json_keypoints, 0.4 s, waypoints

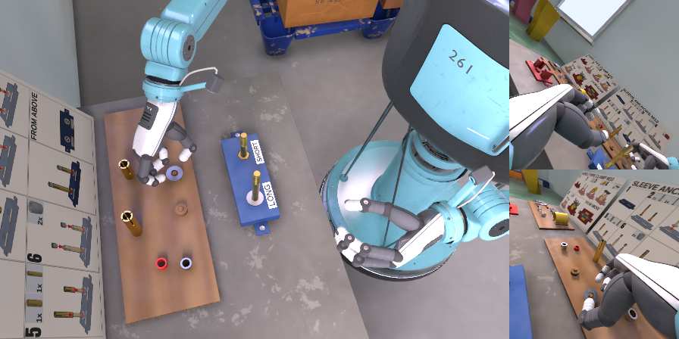R 581 -270 32, -4 37 -93, 99 11 0, 23, tips 17 20 106, 16 73 108, 6 44 74. L 459 9 123, 43 -90 0, -90 -43 0, 31, tips 15 -23 124, 21 -70 125, 4 -70 125. Base. Camera 722 67 720, -32 -32 -89, -74 68 3
{"right": {"points": [585.0, -314.6, 143.3, 559.1, -272.1, 32.0, 602.1, -267.6, 32.1], "thumb": [16.7, 20.3, 106.0], "index": [16.5, 73.4, 107.8], "middle": [6.4, 43.6, 74.3]}, "left": {"points": [407.6, 117.7, 123.1, 435.5, -1.8, 122.8, 482.0, 20.0, 122.9], "thumb": [15.1, -23.4, 124.3], "index": [21.1, -69.7, 125.1], "middle": [4.1, -69.9, 125.2]}, "base": [0.0, 0.0, 0.000]}

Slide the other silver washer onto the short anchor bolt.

{"right": {"points": [585.6, -314.7, 125.2, 564.2, -271.8, 14.0, 597.8, -268.2, 14.0], "thumb": [16.7, 25.2, 107.0], "index": [17.9, 64.4, 107.9], "middle": [6.4, 43.7, 74.1]}, "left": {"points": [407.6, 117.7, 123.0, 435.4, -1.9, 122.7, 482.0, 20.1, 122.8], "thumb": [15.3, -24.2, 124.3], "index": [21.1, -69.3, 125.6], "middle": [4.2, -69.6, 125.4]}, "base": [0.0, -0.1, 0.000]}
